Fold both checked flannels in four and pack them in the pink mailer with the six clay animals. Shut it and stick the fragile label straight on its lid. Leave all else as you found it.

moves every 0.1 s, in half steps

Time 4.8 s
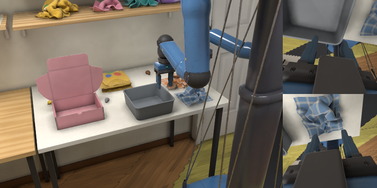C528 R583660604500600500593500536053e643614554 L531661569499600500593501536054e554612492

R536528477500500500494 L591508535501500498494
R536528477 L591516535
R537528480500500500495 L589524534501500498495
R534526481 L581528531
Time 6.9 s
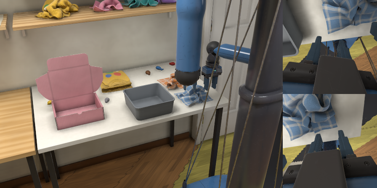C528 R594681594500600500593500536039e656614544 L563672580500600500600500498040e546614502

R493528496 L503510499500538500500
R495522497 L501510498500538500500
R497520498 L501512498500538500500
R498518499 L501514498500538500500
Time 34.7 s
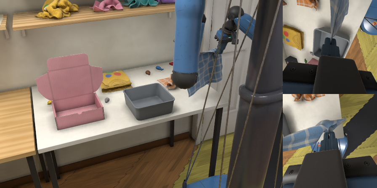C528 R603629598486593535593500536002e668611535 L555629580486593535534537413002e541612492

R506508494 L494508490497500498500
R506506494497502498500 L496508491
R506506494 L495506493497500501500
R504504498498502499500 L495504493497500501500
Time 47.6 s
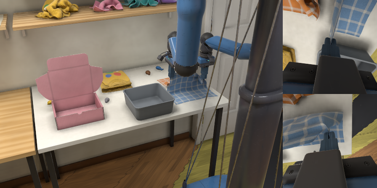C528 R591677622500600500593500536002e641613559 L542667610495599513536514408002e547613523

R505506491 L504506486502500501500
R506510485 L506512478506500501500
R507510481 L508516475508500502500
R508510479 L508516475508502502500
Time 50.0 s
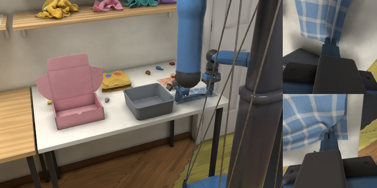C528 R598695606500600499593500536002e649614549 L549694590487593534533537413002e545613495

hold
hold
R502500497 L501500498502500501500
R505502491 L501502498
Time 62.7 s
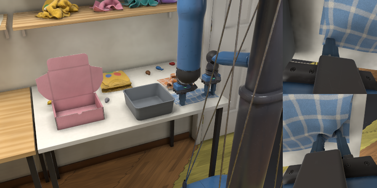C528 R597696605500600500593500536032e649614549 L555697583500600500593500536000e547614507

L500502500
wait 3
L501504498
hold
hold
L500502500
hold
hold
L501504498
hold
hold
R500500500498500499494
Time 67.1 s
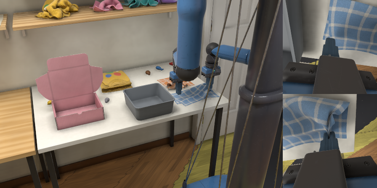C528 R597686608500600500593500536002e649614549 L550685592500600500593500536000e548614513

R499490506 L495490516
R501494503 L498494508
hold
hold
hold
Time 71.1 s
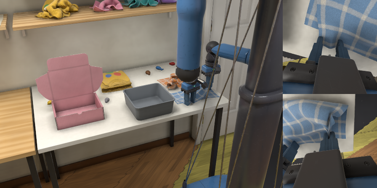C528 R597684609500600501593500536002e649614549 L566698585500600501583499555034e548614511

hold
hold
L499506497497500501496
hold
L499506497498500499497
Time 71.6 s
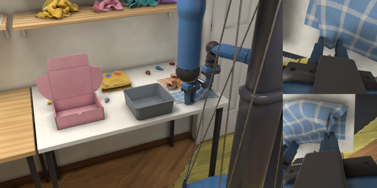C528 R597685609500600501593500536002e649614549 L566698586500600501583499555030e548614511

hold
L498506496499500502497
R499500502
hold
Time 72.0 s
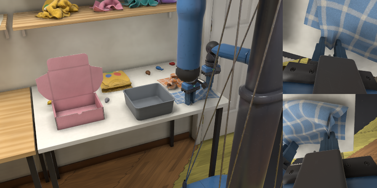C528 R597685609500600500593500536003e649614549 L566698586500600501583499555025e548614511

hold
L498508496498500499496
hold
hold
L498506496
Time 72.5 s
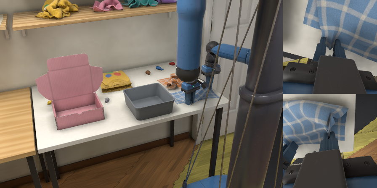C528 R596685609500600500593500536003e649614549 L566698586501600501583499555021e548614511

L498506496497498501496
hold
L496508495499500502497
hold
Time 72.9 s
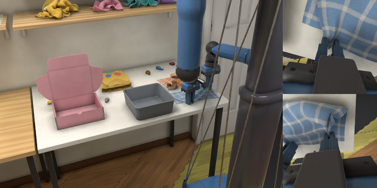C528 R596685609500600500593500536003e649614549 L566698586501600501583499555016e548614511

R502498501 L497508494497500501497
hold
hold
hold
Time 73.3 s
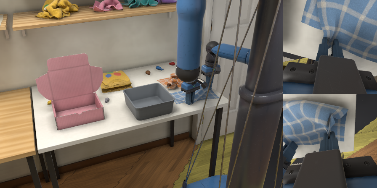C528 R596685609499600500593500536003e649614549 L566698586501600501583499555013e548614511

R502498501500502500500 L497506494499500502496
L497508494
R502500504
R502500504501500498500
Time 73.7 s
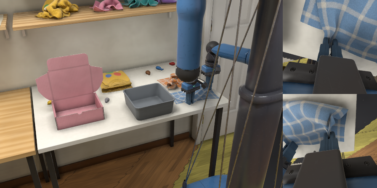C528 R596685609499600500593501536003e649614549 L566698586501600502583498555010e548614511

L495508493496498502497
L495508493496498502505
L495508493
hold
L495508493497500501495
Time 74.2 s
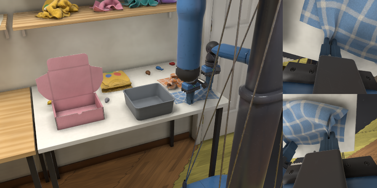C528 R596685609499600499593501536003e649614549 L566698586501600502583498555006e548614511

L495510493
hold
hold
L493508491
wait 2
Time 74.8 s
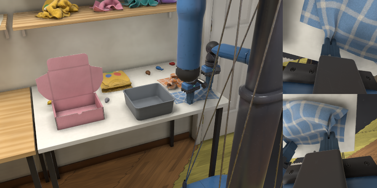C528 R596685609499600499593502536003e649614549 L566698586501600502583498555003e548614511

L493510491
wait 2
R502498504 L491504495496500502500
R501496503 L489496498496502502500
R500496504 L488486505496504502500
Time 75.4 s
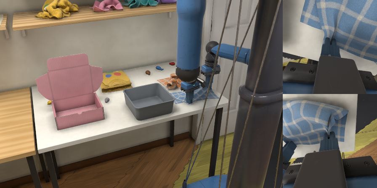C528 R596685609499600499593501536003e649614549 L565696587501600501584498554003e548614512

R498496503 L488480509498504503500
R498496503 L486478513498504503500
R498496503 L485478514499506502500
R496496502 L484478519500508500500
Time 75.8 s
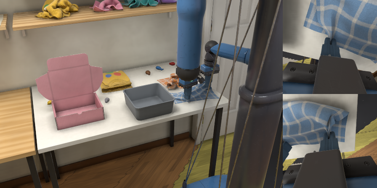C528 R595684609499600500593501536003e648614550 L562691590501600501587499550003e548614513

R496496502 L483478520499508502500
R496496502 L483478525499508502500
R495496504 L483478525500508500500
R495494504 L483480525500508500500
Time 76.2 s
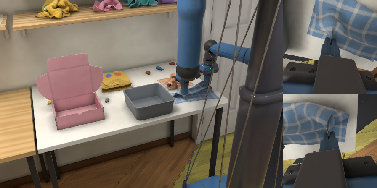C528 R594683610499600500593500536003e647614551 L559687596501600501589499545003e548614517

R496494502 L483480525499508502500
R496494502 L483484520499510502500
R496496502 L485486517500510500500
R498498503 L491490511500508500500
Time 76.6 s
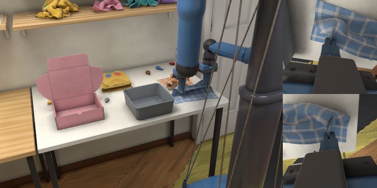C528 R593682611499600500593501536003e647614552 L556683600501600500592499538003e548614521

R500500500 L494496506500506500500
R503504495 L498504496
R506510490 L502510489
R507518483 L504518481
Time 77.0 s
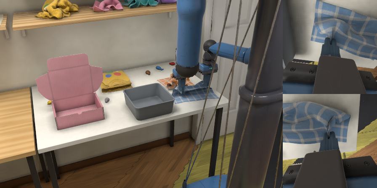C528 R593683609499600500593501536003e647614551 L556684599501600500593499536003e548614521

R509524480 L505524475
R509526480 L506526474
R509528480 L507526476
R508526482 L505526480
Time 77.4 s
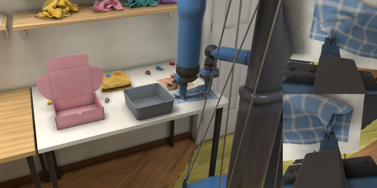C528 R594689605499600500593501536003e649614549 L557690594501600500593499536003e548614517

R508524486 L502524485
R507522488 L503522488
R506520490 L502520489
R507516492 L501516491
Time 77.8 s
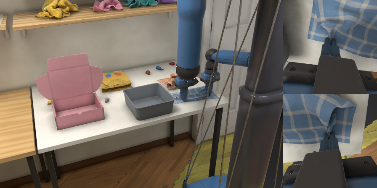C528 R595693603499600500593501536003e650614548 L558695592501600500593499536003e548614516

R506512494 L501512494
R505508496 L500508496
hold
hold
hold
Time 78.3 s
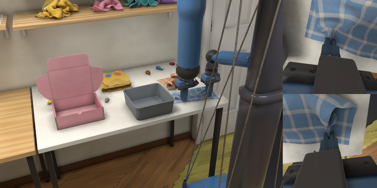C528 R595694602499600500593501536003e650614548 L558696592501600500593499536003e548614516

R499502497 L495500497499500502500
R494502494499500497500 L490500494
R492504493 L487500495501500503500
R492502493499500497500 L487500495
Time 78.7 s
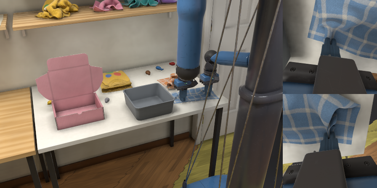C528 R594695601500600500593500536003e650614548 L556696591500600500593500536003e548614515

L491500495499500502500
R501502498
R503502499
hold
R503502499499500497510 L498500499499500502510
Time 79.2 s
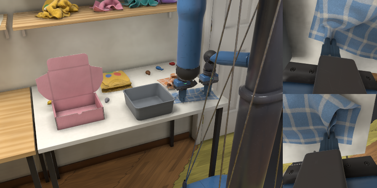C528 R593695601500600500593500536003e649614549 L556696591500600500593500536003e548614514

R504502500499500497506 L495500497499500502506
R506500501500500500519 L493500496500500500517
R511500502 L491500495
R512500503501502498534 L490500494499498502532
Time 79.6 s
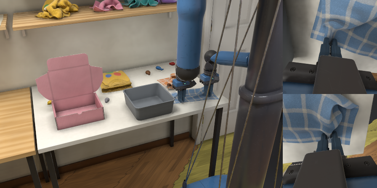C528 R594695602500600500593500536019e650614549 L554696590500600500593500536007e548614514

R514500504 L487500495
R519500504500500500534 L487500495502500501535
R519498504 L489498496
R516494505500500500507 L490494497500500500510
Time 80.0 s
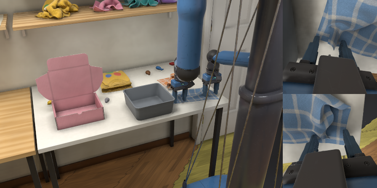C528 R598694602501600500593500536062e651614547 L552695589499600500593500536053e548614512

R511484504 L497482498
R506472501 L500470500
R504460500 L503462502
R503454499 L504456505
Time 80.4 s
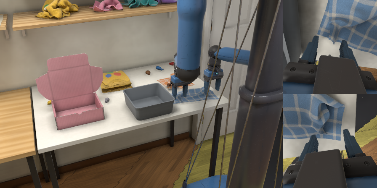C528 R600687603501600500593500536062e652614545 L552688589499600500593500536053e548614511

R500452500 L506448506
R500450500 L509446508500500500503
R500450500 L510446511
R500454500 L512448512
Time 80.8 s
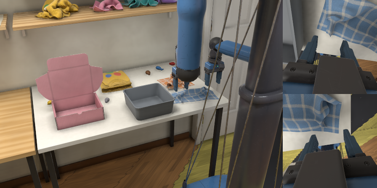C528 R600676603501600500593499536062e653614544 L554676591499600500593500536056e548614511

R500460500 L510456511
R501470498 L509468508
R501484498 L505482503
hold
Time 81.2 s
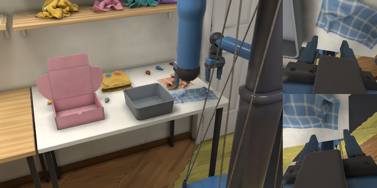C528 R600671603501600500593499536062e654614544 L555671592499600500593500536056e548614513

hold
hold
R495500509500492500500 L496500507500508500497
R490500517500484500496 L491500516500518500500
R486502524500478500500 L489502523500528500500
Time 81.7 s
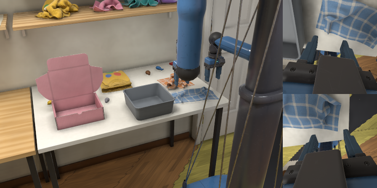C528 R599671604501600500591499541062e652614546 L554671594500600500596500530056e548614514

R484506528500474500493 L487504527500534500500
R483506529500470500500 L485504526500536500500
R483506529500470500500 L486506524500538500493
R484508528500470500492 L486508524499538502500
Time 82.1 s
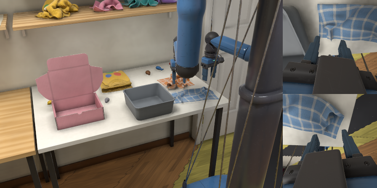C528 R595672611501600500580500560055e647614551 L551672600500600500600500502046e548614520

R485510526500470500493 L486508524500536500500
R486510524500470500500 L488510521500536500500
R487510522500470500497 L490510522500538500495
R488512521502470501500 L489512519500538500500
